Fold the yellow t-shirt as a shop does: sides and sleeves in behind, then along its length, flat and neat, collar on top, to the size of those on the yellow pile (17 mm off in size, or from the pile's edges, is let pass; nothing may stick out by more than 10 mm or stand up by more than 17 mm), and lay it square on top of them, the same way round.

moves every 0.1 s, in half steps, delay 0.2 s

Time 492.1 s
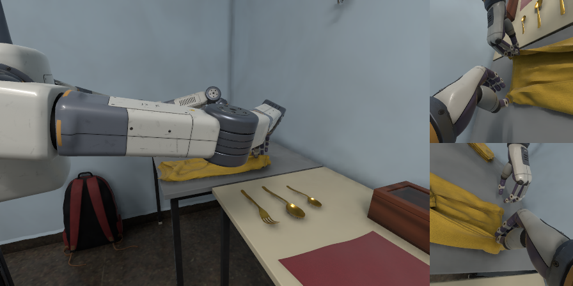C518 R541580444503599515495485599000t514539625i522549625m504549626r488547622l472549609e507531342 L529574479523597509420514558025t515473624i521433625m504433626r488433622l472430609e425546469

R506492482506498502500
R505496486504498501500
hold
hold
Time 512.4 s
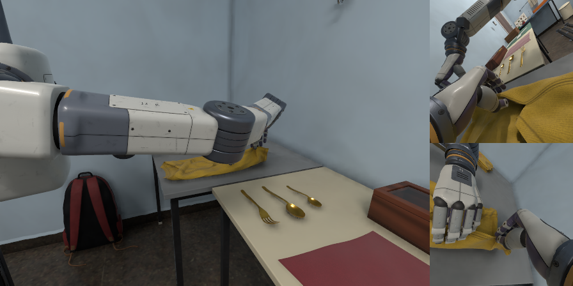C518 R540573450505597522488479597000t514540625i522549625m503549626r488547622l472549609e506531345 L514586439538586467447550569017t515472625i521439626m504442626r488440622l472439609e408574460

L496500502t500494500i500506500m500506500r500506500l501505500
L496502502t500494500i500507500m500506500r500506499l500505500
L496500502t500494500i500507499m500506499r500506499l500505500
L498500503t500494499i500507498m500505499r500506500l500505500
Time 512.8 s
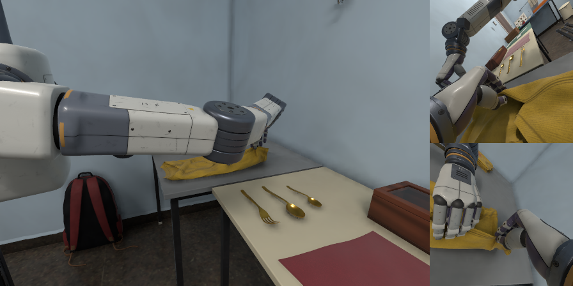C518 R540573450505597522488479597000t514540625i522549625m503549626r488547622l472549609e506531345 L513586440538586467448550569003t515465625i521446626m504449626r488447622l472445609e407574461

L498500503t500492499i500506498l501505500
Lt501491497m500503498
Lt502480493i499510496m500506496
Lt504470487i498517493m501510495
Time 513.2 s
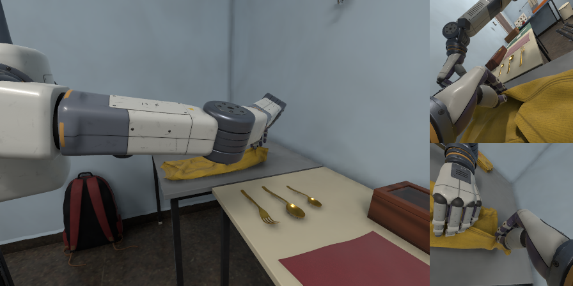C518 R540573450505597522488479597000t514540625i522549625m503549626r488547622l472549609e506531345 L513586440538586467448550569000t515465625i521449626m504450627r487452622l472450610e407574461

Lt504467485i497519492m501511494
hold
hold
Lt504466485
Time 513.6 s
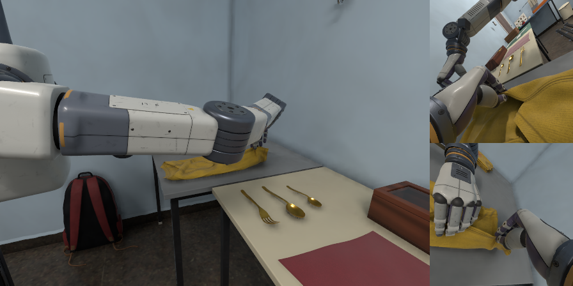C518 R540573450505597522488479597000t514540625i522549625m503549626r488547622l472549609e506531345 L513586440538586466448550569000t514464625i521450626m503451626r487452622l473451609e407574461

Lm503510495
R500500500497500500500 L500498500
R499500502497502498500 L500492500
R499502504497504498500 L499486502t503466484m499511494
R500504507497506498500e499488504 L498482503
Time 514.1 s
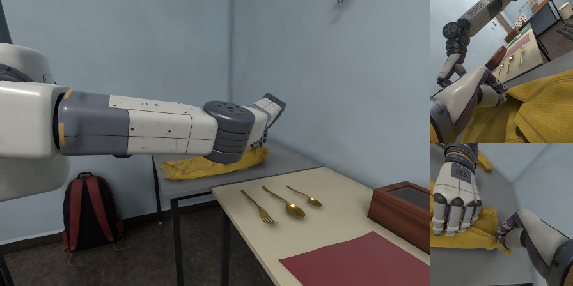C518 R540573450504598521488479597000t514540625i522549625m503549626r488547622l472549609e506531345 L513586440538586466448550569000t516464625i523450626m506451626r487452622l473451609e407574461

R498504509495506496500 L498480506
R497506510495506496500 L498480509
R496508512495506496500 L497480510
R498510513494506495500 L496484512
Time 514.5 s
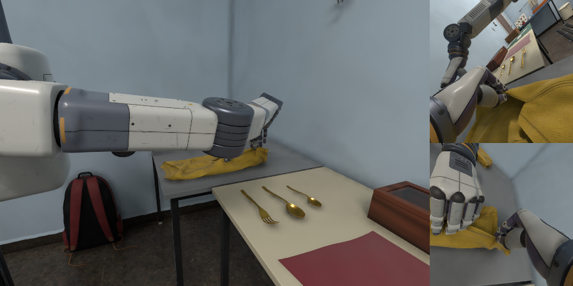C518 R540574451508598518491482598000t514540625i522549625m503549626r488547622l472549609e505529346 L513582441538586467448550569000t516464625i523450626m504452626r487452622l473451609e407573462

R498510513494506495500 L496488512
R496510515495508496500 L495492514
R498510513496508495500 L494496515
R498510513496506495500 L492500517
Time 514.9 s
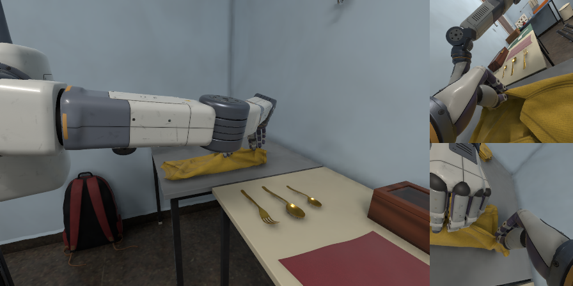C518 R540576454512598513496487599000t514540625i522549625m503549626r488547622l472549609e504527350 L512579443538586466448550569000t516463625i523450626m504453625r487453622l473451609e407571464

R498510513495506496500 L495500516
R498510513495504496500 L496502515
R500508510497504498500 L496502512
R499504504498502499500
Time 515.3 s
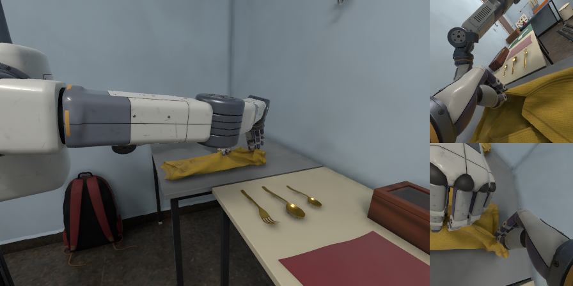C518 R539578457515598510501490600000t514540625i522549625m503549626r488547622l472549609e502527354 L511578447538586466448550569000t516463625i523450626m504453625r487453622l473451609e406571465

hold
hold
hold
hold
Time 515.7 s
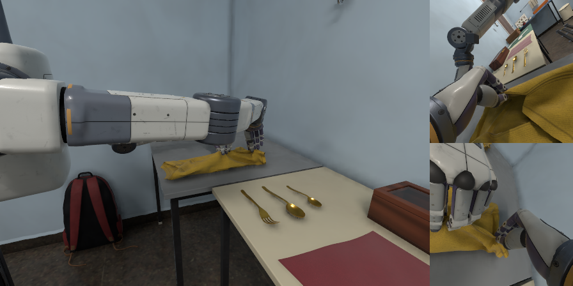C518 R539579458516598508502491600000t514540625i522549625m503549626r488547622l472549609e501527355 L510579448538586466448550569000t516463625i523450626m504453625r487453622l473451609e406571465

hold
R499504504 L499502504
R498506509 L496506509
R496508512501502498500 L495508514
R495510514 L495510514
R496512512503502500500 L495510514
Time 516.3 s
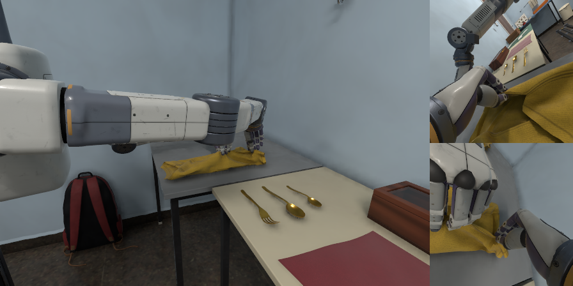C518 R539580459516598508502491600000t514540625i522549625m503549626r488547622l472549609e501527356 L510579449538586466448550569000t516463625i523450626m504453625r487453622l473451609e406571465

R498514513 L495512514
R496516512 L495514514
R496518512501502498500 L496516512
R497518510 L496518509
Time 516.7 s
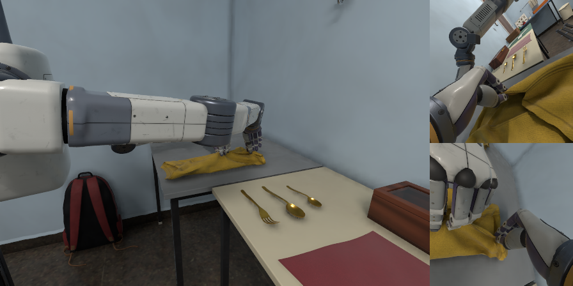C518 R538583462516598510503490599000t514540625i522549625m503549626r488547622l472549609e498529359 L509582452538586466448550569000t516463625i523450626m504453625r487453622l473451609e404571466

R498518509501502498500 L497518508
R498518506 L498518506
R499518504501502498500 L498516506
R500516503503502500500 L499514504
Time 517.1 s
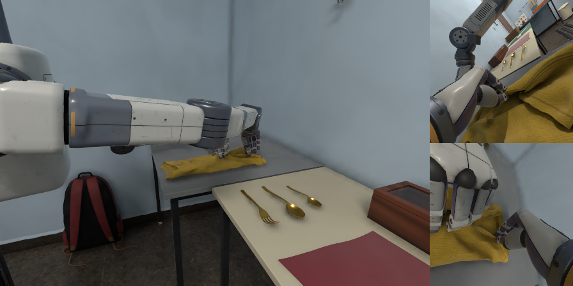C518 R537586464517598510504489599000t514540625i522549625m503549626r488547622l472549609e496531362 L508586454538586466448550569000t516463625i523450626m504453625r487453622l473451609e404572465

R499514502 L499512502
L500508500
R500502500
hold
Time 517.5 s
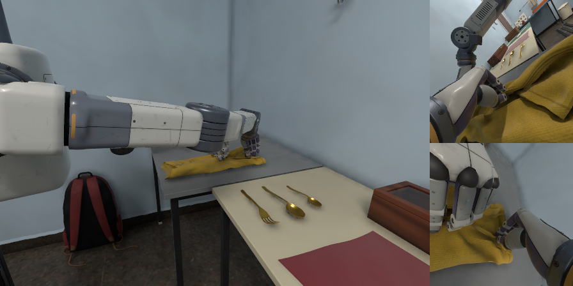C518 R537590464518598511505488599000t514540625i522549625m503549626r488547622l472549609e496533362 L508589455538586466448550569000t516463625i523450626m504453625r487453622l473451609e404572465

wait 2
Rt504527488i497486494m501492496r500502500l500502500 L499498502t502471487i497514493m501505496r500498500l499498500
Rt502510495i499503500m500504498r499510501l499508501 Lt500488495i498499500m500493500r500493500l498490501
Rt501492499i498513500m500514499r500514500l500518500 L498496503t499507499i497486500m500483500r500483500l498483501
R502498501t500486500i496518501m501514500r500516500 L498496503t499515500i495482500m500481500r500481500l500482500
Rt501483501i497515498m501514500l501510500 L499496504t500519501i497483499m500484499
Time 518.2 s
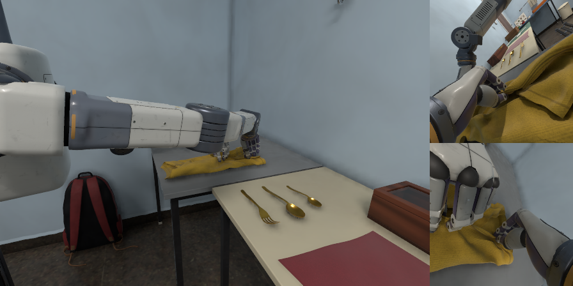C518 R537590464518598511505488599000t515541624i525548625m503550626r487550622l472551609e496533362 L508588455538586466448550569000t516461624i527450626m504450626r487450622l472448610e404572465

R499498502t500490501i499510499m501507500r500507500l501506500 L500496503t500511501i499490500m500492500l501494499
Rt500497500i500504500 L500494503t500503500i499497500m500498500l501497499
L499494502t500499500i500501500r500499499
R500498500 L498496503
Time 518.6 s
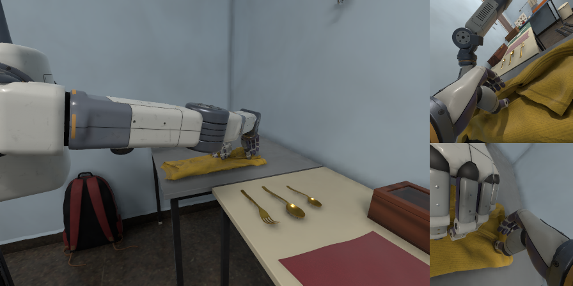C518 R537589465518598511505488599026t515526624i521567625m504567625r487566622l473568610e496533362 L507588456538586466448550569032t515477624i521430626m504430625r487431622l472430609e404572465

Ri500499500 L499498504
R498492499500502500500 L500496507502500501500
R500484497502506501500 L497494510503498502500
R500478493503506500500 L496492515505496504500
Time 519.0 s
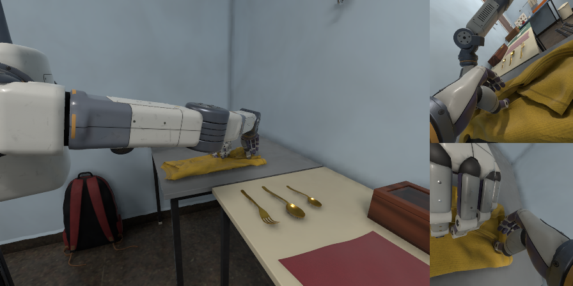C518 R537589464518598511505488599026t515527624i521567625m504567625r487567622l473569610e496533361 L507587457538586467447550569029t515476624i521431626m504431625r487431621l473429609e404571466

R498478489504508501500e524478475 L498490519505494504500
R497476488503508502500 L500486523505494504500
R496474485503508502500 L502486527506496505500
R494474481503510502500 L506484532506496505500
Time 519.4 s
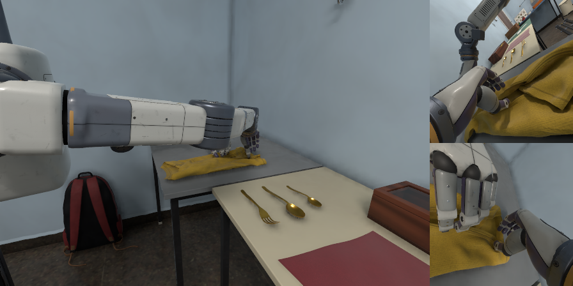C518 R537584463518598512511486598026t515527624i521567625m504567625r487567622l473569610e500528356 L507585460537588471444546569029t515476624i521431626m504431625r487431621l473429609e403569468

R495474476503510502500 L510480533506494505500
R496474472503510502500 L513478532508494506500
R494474468503512502500 L518478536508494506500
R494476465505512504500 L523478540509492504500
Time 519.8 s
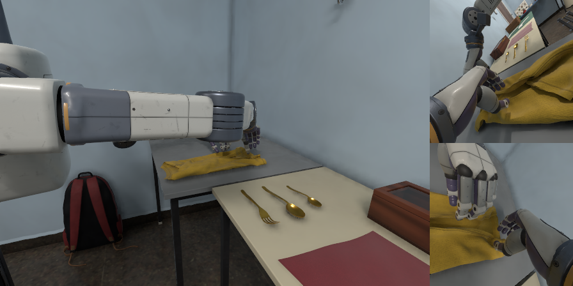C518 R536579459518597514518483597026t515527624i521567625m504567625r487567622l473569610e505523349 L508581467535591476440541569029t515476624i521431626m504431625r487431621l473429609e406564471

R492478464506512502500 L525478539509492504500
R491480463504510501500 L527480538508494506500
R489482462503510502500 L529482537508494506500
R490488460503512502500 L533484535508494506500
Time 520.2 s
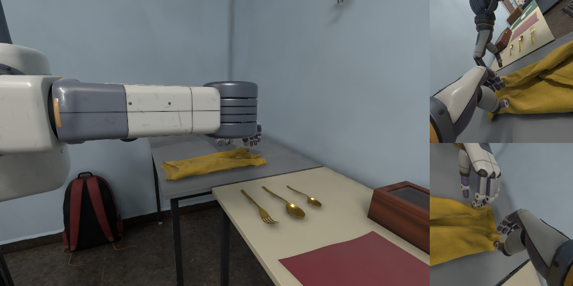C518 R535574452517597516526480595026t515527624i521567625m504567625r487567622l473569610e508520341 L512577475532593483435535568029t515476624i521431626m504431625r487431621l473429609e410558472

R490490460503512502500e511486458 L536486535506494505500
R489490464503510502500 L536490532506494505500
R490492467503508502500 L534494528508494503500
R489496469503508502500 L533496525508494503500
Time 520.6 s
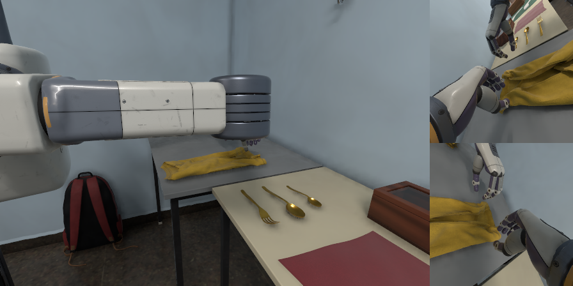C518 R532571443518597517535478591026t515527624i521567625m504567625r487567622l473569610e512517329 L520573484528595489431528566029t515476624i521431626m504431625r487431621l473429609e422546471

R490500470503508502500 L530500523506494505500
R491502476502506501500 L528500519506496505500
R493502480502506501500 L523502513506496502500
R496500489 L512502504e528452479
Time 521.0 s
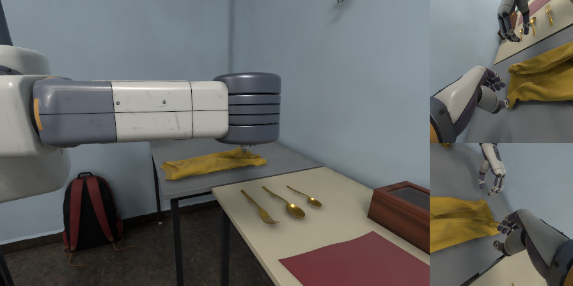C518 R530570437517597518540476588026t515527624i521567625m504567625r487567622l473569610e512518324 L526573489526596494427523565029t515476624i521431626m504431625r487431621l473429609e429537468

R498500496 Le514472491
hold
hold
L502500501
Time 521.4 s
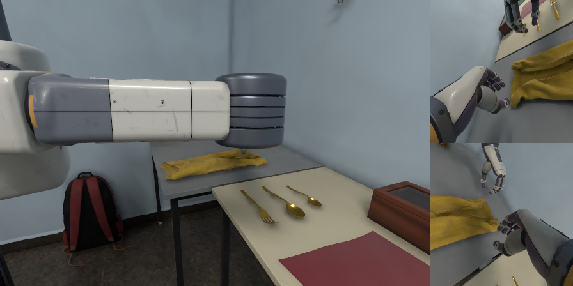C518 R529570434517597519542475587026t515527624i521567625m504567625r487567622l473569610e513517321 L529573491525597497426521564029t515476624i521431626m504431625r487431621l473429609e436526463

hold
hold
B500500501
B500500511
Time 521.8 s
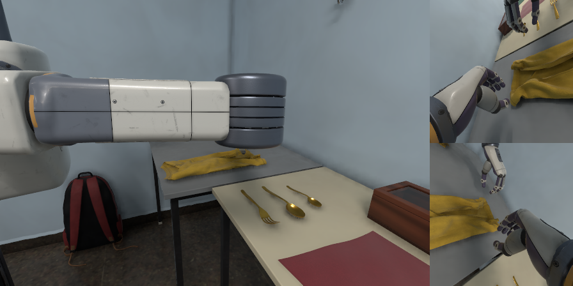C518 R529570434517597519542476587026t515527624i521567625m504567625r487567622l473569610e513518321 L529573491525597497426521564029t515476624i521431626m504431625r487431621l473429609e436526463

B500500527
B500500544
B500500555
B500500557
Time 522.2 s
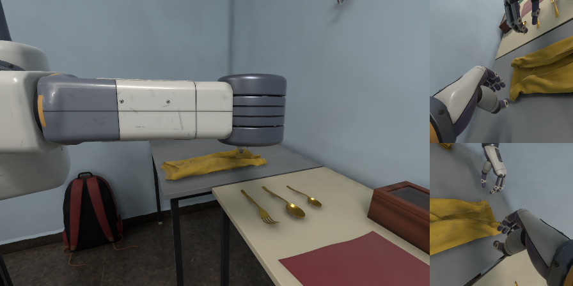C518 R525570442516597520538475589026t515527624i521567625m504567625r487567622l473569610e515518331 L521573498525597499423521560029t515475624i521431626m504431625r487431621l473429609e428526467

B500500550
B500500537
B500500518
hold
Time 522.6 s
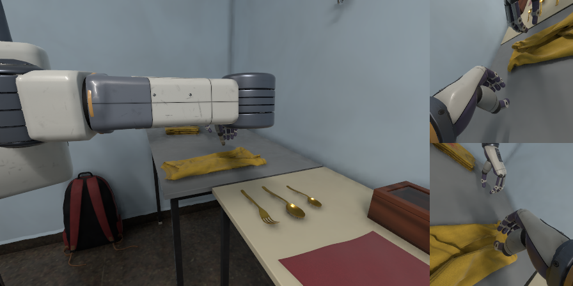C518 R508570464513597522523476594026t515527624i521567625m504567625r487567622l473569610e516518351 L495573519525597502414521546029t515475624i521431626m504431625r487431621l473429609e410526472

hold
hold
hold
hold
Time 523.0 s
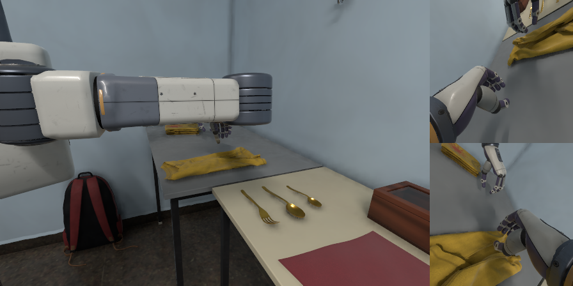C518 R507570465512597522521476595026t515527624i521567625m504567625r487567622l473569610e516518352 L493573520525597503413521545029t515475624i521431626m504431625r487431621l473429609e409526472

hold
hold
R514502508503498500500t500491500i500509500m500509500r500509500l500509500
R528504516504498498500t500487500i500514500m500513500r500510500l500512500
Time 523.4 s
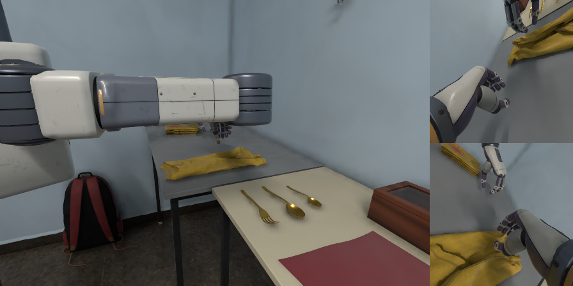C518 R506570465512597522521476595026t515527624i521567625m504567625r487567622l473569610e516518352 L493573521525597503413521545029t515475624i521431626m504431625r487431621l473429609e409526472

R537506523505498496500i500512500r500510500l500512499
R541506526507496498500r500507499
R542508527508496496500
R545510527508496496500l500501500
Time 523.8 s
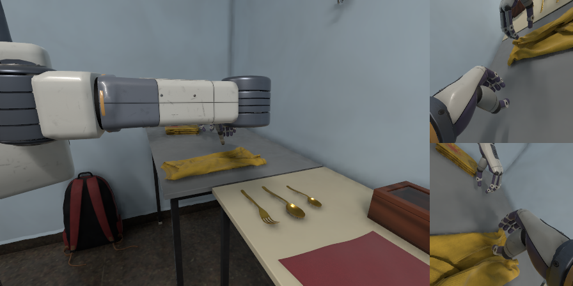C518 R512571469514596525519472594050t515515624i521579625m504579625r487578622l473581609e516519353 L493573521525597503413521545029t515475624i521431626m504431625r487431621l473429609e409526472

R545512527510496497500r500501500
R545514527511496496500e493508520
R542516527511494496500
R541516526511494496500
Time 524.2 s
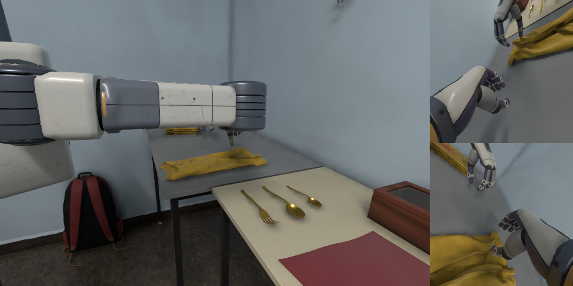C518 R523574476515593533515465593052t515514624i521580625m504580625r487581621l473583609e514522357 L493573521525597503413521545029t515475624i521431626m504431625r487431621l473429609e409525472

R537520521511496496500
R533520520511494496500
R530524517509494494500
R527522518509496494500e487516520
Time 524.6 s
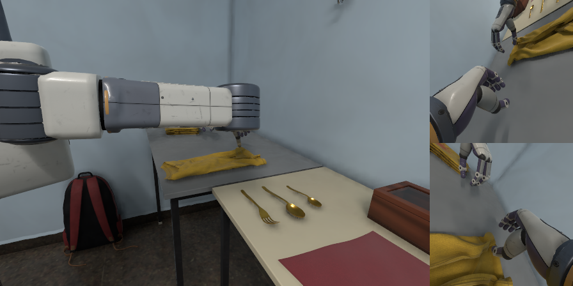C518 R531578481516590540509458590052t515514624i521580625m504580625r487581621l473583609e512523361 L493573521525597503413521545029t515475624i521431626m504431625r487431621l473429609e409525472

R522522514510496497500e486538512
R519522512510496497500
R516522509508496496500
R512522507508496496500
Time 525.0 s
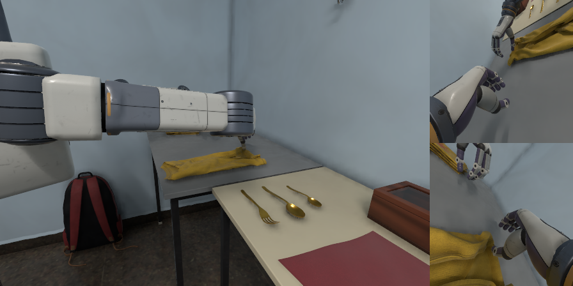C518 R535581484517587546506452588052t515514624i521580625m504580625r487581621l473583609e510527364 L493573521525597503413521545029t515475624i521431626m504431625r487431621l473429609e409526472

R509520504508496496500
R506518502505496496500
R503510500
hold
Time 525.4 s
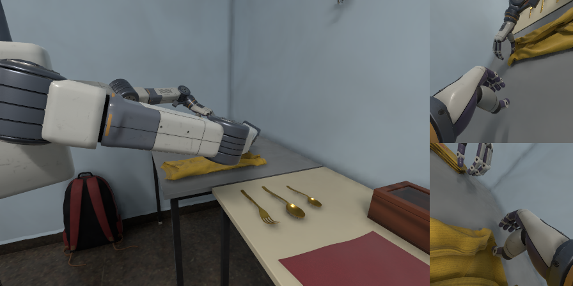C518 R538586486518584551502448585052t515514624i521580625m504580625r487581621l473583609e506541364 L493573521525597503413521545029t515475624i521431626m504431625r487431621l473429609e409526472

hold
hold
hold
R502502504
R502502507
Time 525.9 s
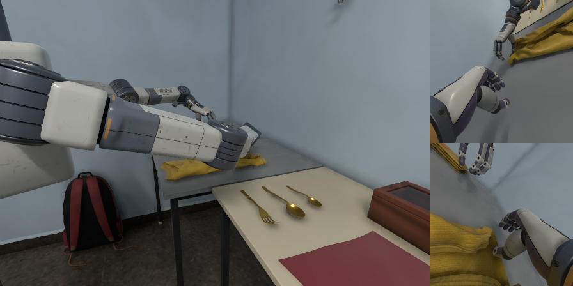C518 R538587486518584552501447585052t515514624i521580625m504580625r487581621l473583609e505544364 L493573521525597503413521545029t515475624i521431626m504431625r487431621l473429609e409525472

R502502511
R503500512
R501502516
R500502517
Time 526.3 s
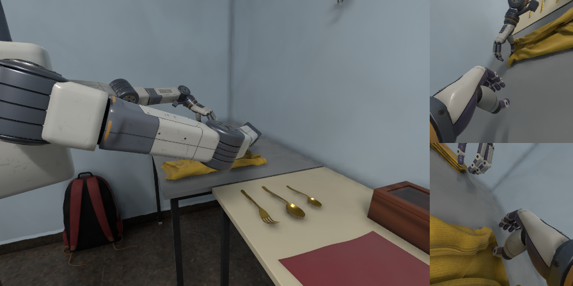C518 R539587488518584552501447585052t515514624i521580625m504580625r487581621l473583609e503545367 L493573521525597503413521545029t515475624i521431626m504431625r487431621l473429609e409525472

R497502518
R497500518
R497498518
R498500513
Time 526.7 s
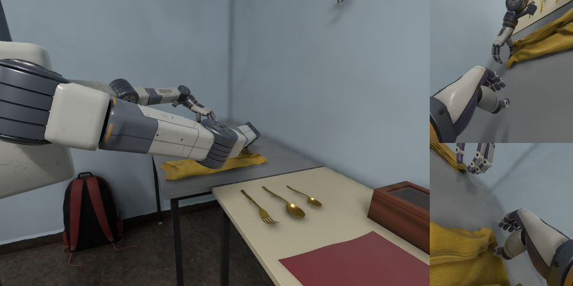C518 R538587491518584552501447585052t515514624i521580625m504580625r487581621l473583609e500546371 L493573521525597503413521545029t515475624i521431626m504431625r487431621l473429609e409525472

R497500508
hold
hold
hold
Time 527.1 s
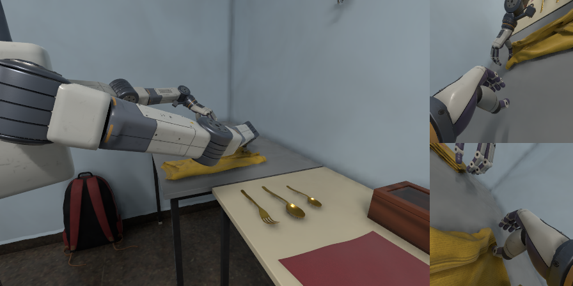C518 R538587493518584552501447585052t515514624i521580625m504580625r487581621l473583609e497545375 L493573521525597503413521545029t515475624i521431626m504431625r487431621l473429609e409525472

R498502499t500505500i500495500m500495500r500495500l500495500
R500502497
R499502494t500505500i500495500m500495500r500495500l500495500
R499502494t500504500i500495500m500495500r500495500l500495500
R499504494t500504500i500495500m500495500r500495500l500495500
